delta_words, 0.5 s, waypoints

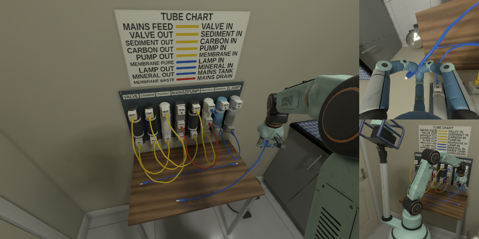R 406 478 449, 18 98 12, -83 9 54, 0, tips 0 -12 132, 3 3 132, -7 5 132. Base. Head -8 36. Camera 1547, 0 59 81, 100 0 0

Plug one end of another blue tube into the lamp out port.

R left 26 up 72 away 78 tipnear 3 ccw 28 tipright 6 open 34t500527473i468480452m530482458 B500500500 E500500
